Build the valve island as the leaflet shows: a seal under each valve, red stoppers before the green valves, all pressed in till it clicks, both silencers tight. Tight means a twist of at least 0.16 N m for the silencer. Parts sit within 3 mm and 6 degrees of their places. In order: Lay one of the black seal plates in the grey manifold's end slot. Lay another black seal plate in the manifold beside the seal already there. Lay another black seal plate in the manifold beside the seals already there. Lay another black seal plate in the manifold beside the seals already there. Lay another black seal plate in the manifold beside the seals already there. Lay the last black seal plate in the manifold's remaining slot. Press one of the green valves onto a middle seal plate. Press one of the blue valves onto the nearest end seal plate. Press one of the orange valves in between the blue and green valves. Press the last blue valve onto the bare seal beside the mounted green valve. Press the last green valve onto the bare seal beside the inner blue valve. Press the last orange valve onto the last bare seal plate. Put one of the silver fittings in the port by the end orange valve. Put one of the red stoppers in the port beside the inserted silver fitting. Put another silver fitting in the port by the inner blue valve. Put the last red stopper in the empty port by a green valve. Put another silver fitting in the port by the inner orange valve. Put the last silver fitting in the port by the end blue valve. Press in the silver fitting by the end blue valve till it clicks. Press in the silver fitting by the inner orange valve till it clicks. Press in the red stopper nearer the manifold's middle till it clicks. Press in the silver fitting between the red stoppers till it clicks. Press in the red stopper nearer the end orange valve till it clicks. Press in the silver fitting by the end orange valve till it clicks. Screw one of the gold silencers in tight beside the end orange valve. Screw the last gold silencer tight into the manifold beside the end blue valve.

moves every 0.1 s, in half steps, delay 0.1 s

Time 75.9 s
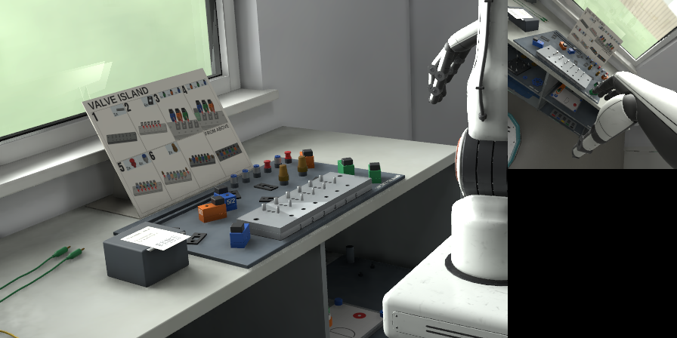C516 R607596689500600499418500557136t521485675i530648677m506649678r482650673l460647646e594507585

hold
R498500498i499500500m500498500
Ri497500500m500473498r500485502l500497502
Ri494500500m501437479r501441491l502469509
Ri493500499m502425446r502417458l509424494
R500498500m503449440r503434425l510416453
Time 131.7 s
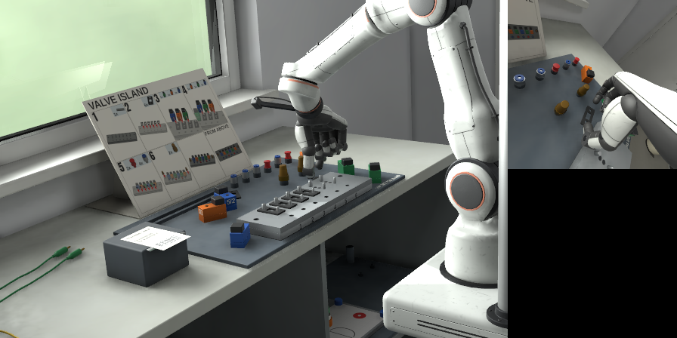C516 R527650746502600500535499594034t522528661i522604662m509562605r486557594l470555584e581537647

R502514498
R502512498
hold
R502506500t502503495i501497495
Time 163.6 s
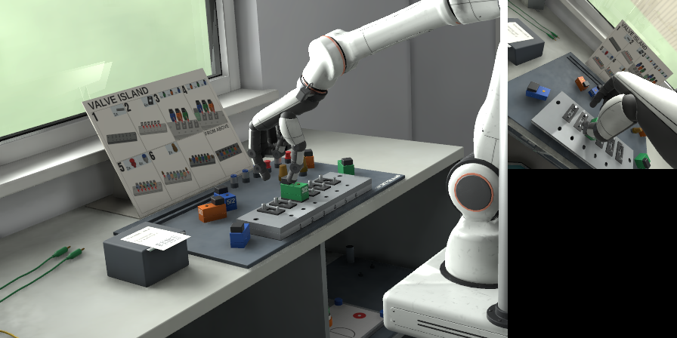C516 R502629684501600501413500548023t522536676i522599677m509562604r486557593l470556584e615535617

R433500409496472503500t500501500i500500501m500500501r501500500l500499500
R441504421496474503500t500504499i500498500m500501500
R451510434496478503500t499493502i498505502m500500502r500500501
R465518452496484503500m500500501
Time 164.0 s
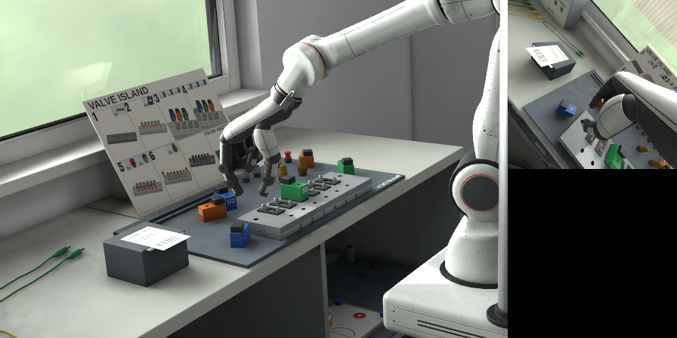C516 R487630665501600502405500530018t522540676i522596678m509562605r486557593l469555584e612534623

R478524469496490503500
R489516484
R497506494
hold
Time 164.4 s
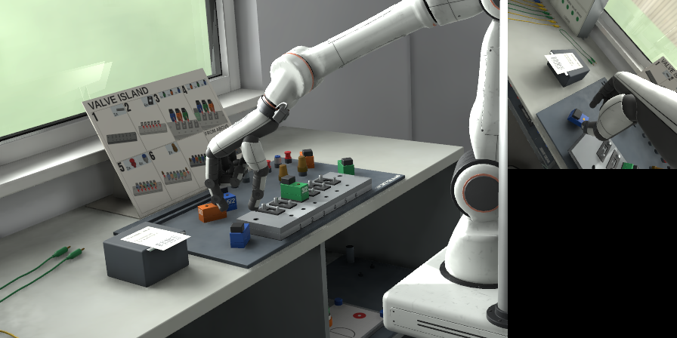C516 R482634657500600501402500522022t521536677i521598679m509561605r486557594l469555584e608534625

hold
hold
hold
hold
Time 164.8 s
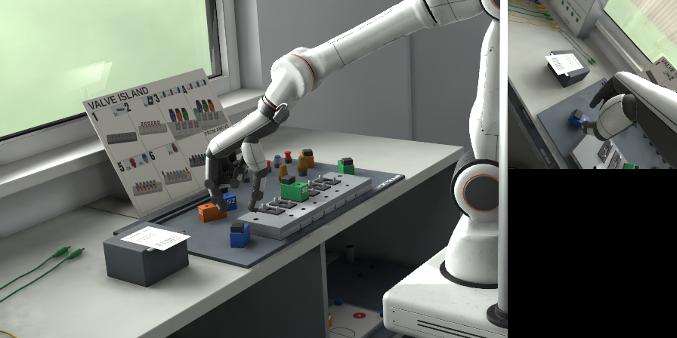C516 R482634657500600500402500522022t521536677i521598679m509561605r486557594l469555584e608534625

R501498504
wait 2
R502500500
hold
R502506498
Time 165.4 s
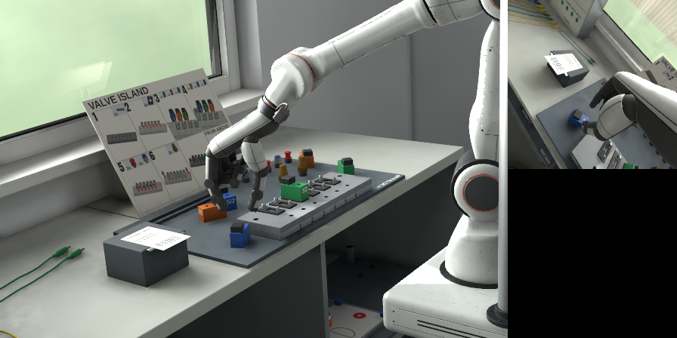C516 R482634657500600500402500522022t521536677i521598679m509561605r486557594l469555584e608534625

R501516494
R501524492
R501528494
R499530496
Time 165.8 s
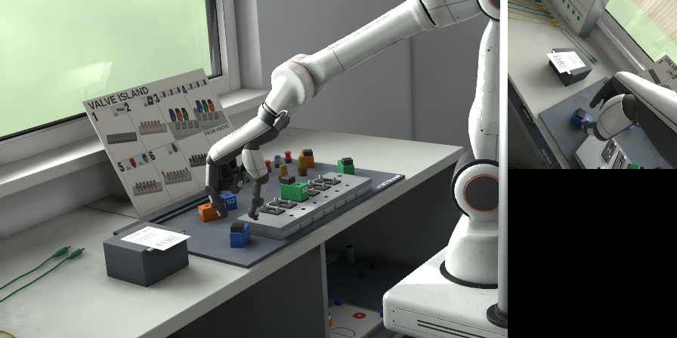C516 R481638656500600500402500522022t521536677i521598679m509561605r486557594l469555584e607533626

R502534498
R502532500
R502526502
R502520502
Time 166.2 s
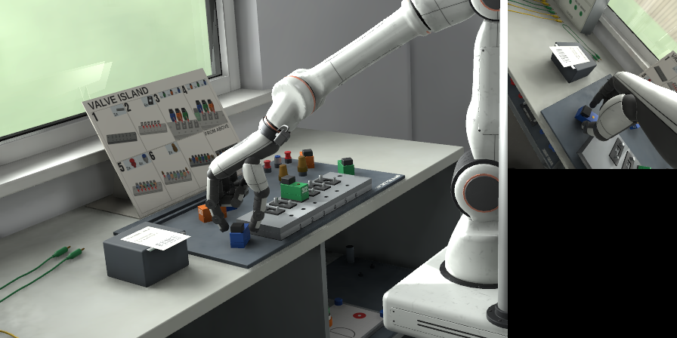C516 R481645655500600500402500522022t521536677i521598679m509561605r486557594l469555584e603533627

R502512500
R500506500
hold
R502500502
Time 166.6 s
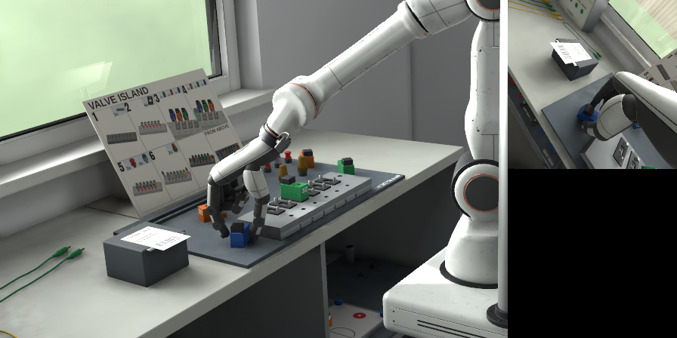C516 R481648655500600500402500522022t521536677i521598679m509561605r486557594l469555584e602533627

Rt500505500i500495500
Rt500507500i500493500
Rt500507500i500492500
Rt500505500i500492500
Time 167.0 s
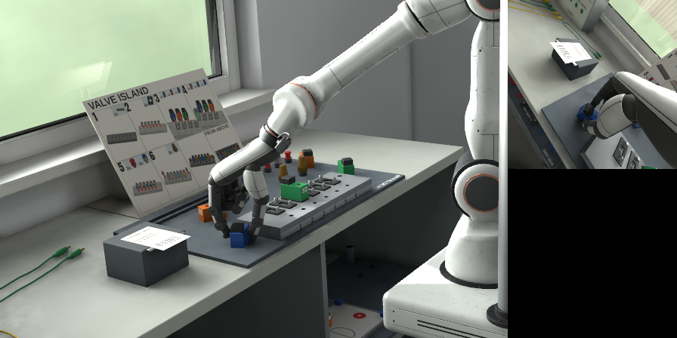C516 R482648656500600500402500522014t521541677i521592679m509561606r486557594l469555584e602533627

Rt500505500i501492500
Rt500507498i501491497m500500499
Rt502522493i504477492m500500496r500500497l501501497
Rt504536486i506465485m500499495r500500496l501501496
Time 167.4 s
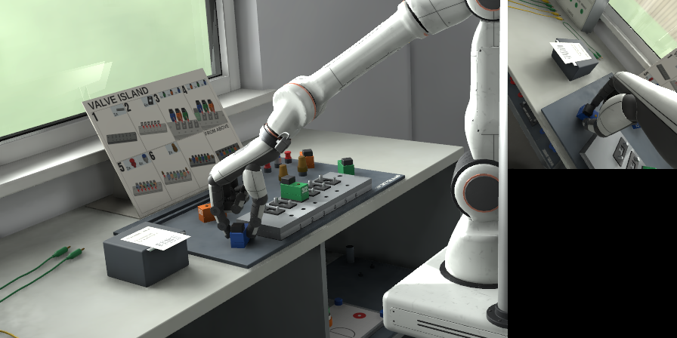C516 R481648656500600500402500522010t521543677i522588679m509562605r486557593l469555584e602533627

Rt504540484i507463483m500500495r500500496
Rt504540484i507461483m500500495r500500496l501501496
Rm500500496r500500496
Rm500500496r500501496l501501497
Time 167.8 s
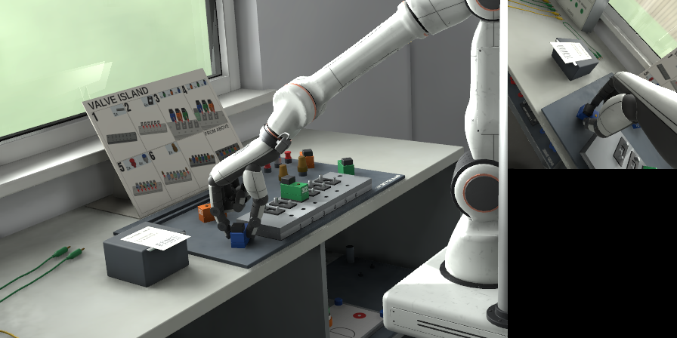C516 R482648655500600500402500522008t521545677i523587678m509562598r486557588l470557579e602533627

Rm500500496r499501496l500501497
R500496500m500500496r499501496l500501497
R500482500t505539484m500500496r499501496l500501497
R502466502500502500500m500501496l500501497
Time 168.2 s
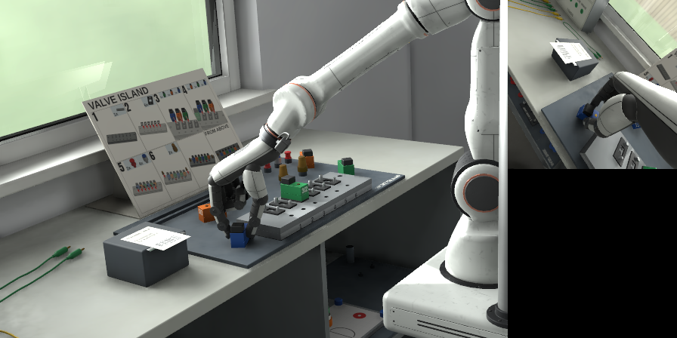C516 R481647655500600500402500522008t521545677i523587679m509562593r486558583l470558575e602533627

R505450505502508500500r500502498
R505442507500514500500m500502498l500501499
R508448511500526500500
R511460516500538498500r499502499
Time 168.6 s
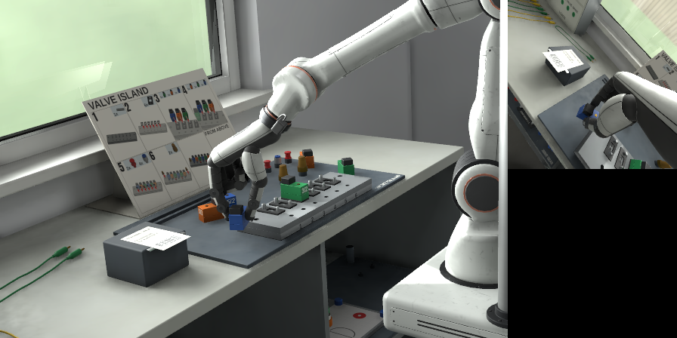C516 R482637656499600500405499530009t521545676i523587679m509564590r486560580l469559572e607533626

R514474520500544498500
R514484522502550498500
R516494523502556498500
R517496527502562500500
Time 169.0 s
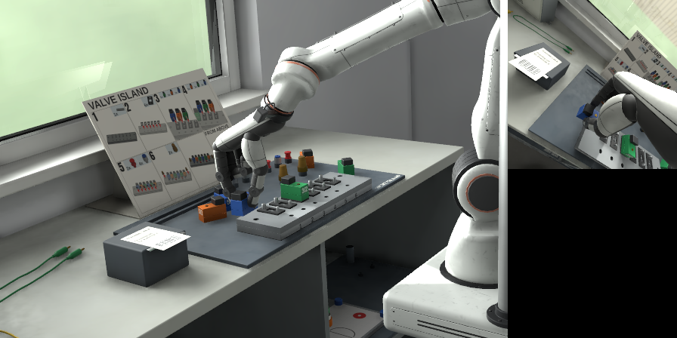C516 R485632661500600500421500561009t521545676i523587679m509564589r485561580l469560572e611534626

R520498533502568500500
R521500535504574497500
R521502535503578495500
R520502533501576496500
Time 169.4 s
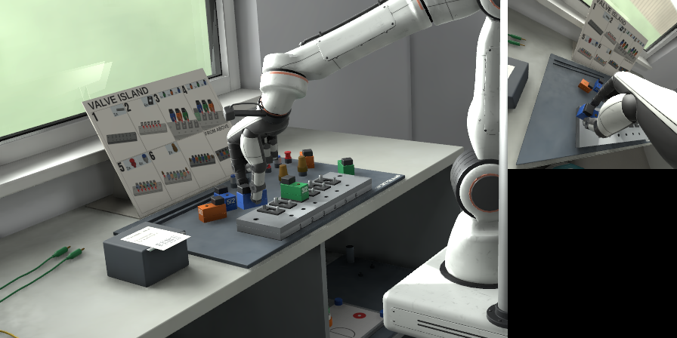C516 R489632668499600501462499593009t521545676i523587679m509564589r485561580l469560572e606533627

R522500533502576498500
R523500535502576498500
R522502533501572496500
R519504529499564496500
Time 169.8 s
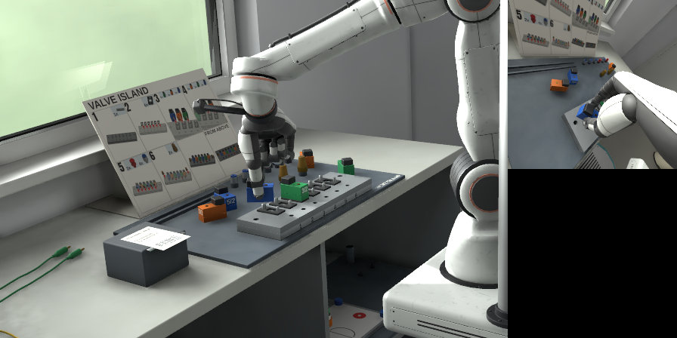C516 R493631675500600501518499598009t521545676i523587679m509564589r485561580l469560572e592533629

R519506525499556496500t506539484
R516508521499548496500
R513512516500536498500
R510516512500526498500
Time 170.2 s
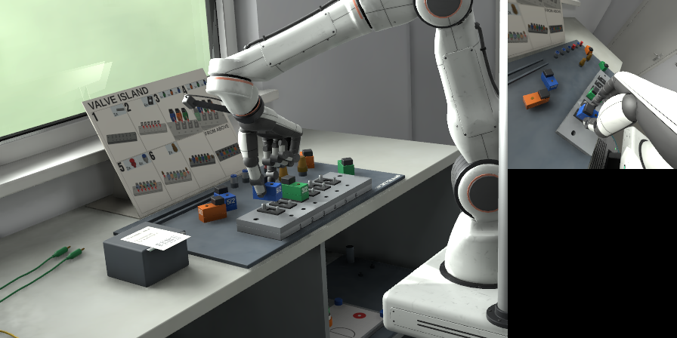C516 R497633680501600501555499584009t522545676i523587679m509564589r485561580l469560572e580535631

R507512507502514498500
hold
hold
hold
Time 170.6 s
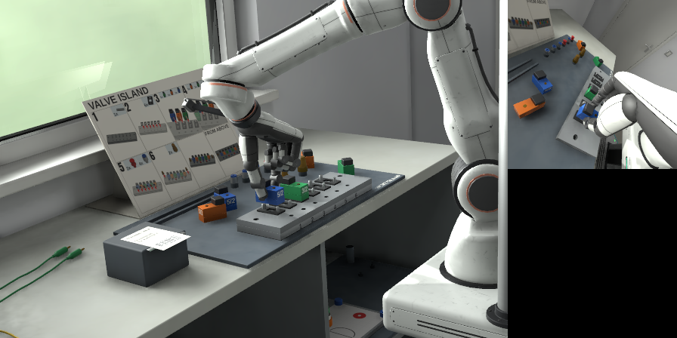C516 R498635681502600501562498579009t522545676i523587679m509564589r485561580l469560572e576536633

hold
R502500502498502500500
R502502502498506500500
R502504502
R502504500
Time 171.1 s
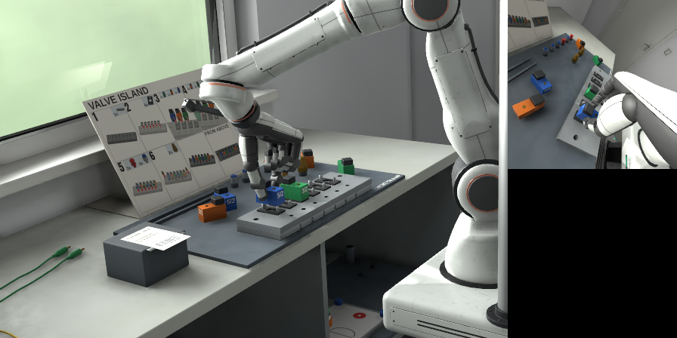C516 R498635681502600501564498577009t522545676i523587679m509564589r485561580l469560572e575536633

R502506500
R502510500
R502510500
R502510500
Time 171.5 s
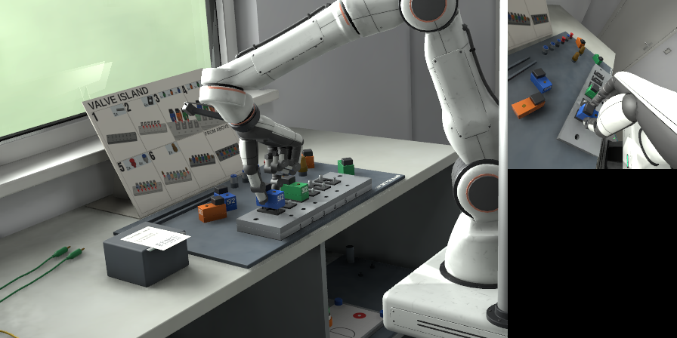C516 R498637681502600501564498577009t522545676i523587679m509564589r485561580l469560572e574536633

hold
hold
hold
R504510499
R504514499502500502500
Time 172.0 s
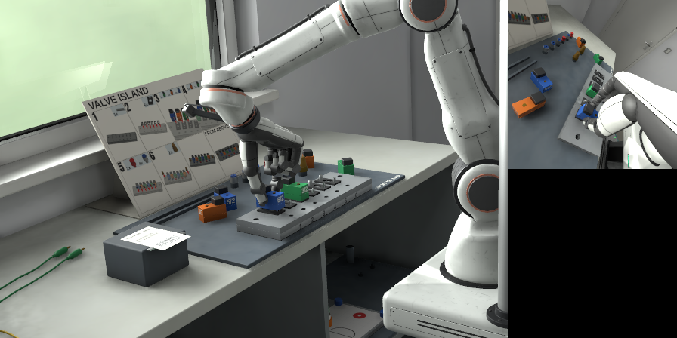C516 R498638681502600501564498577009t522545676i523587679m509564589r485561580l469560572e574537633

R504520499
R504524497t507539484
R502530498t504539484i507460482
R502528498
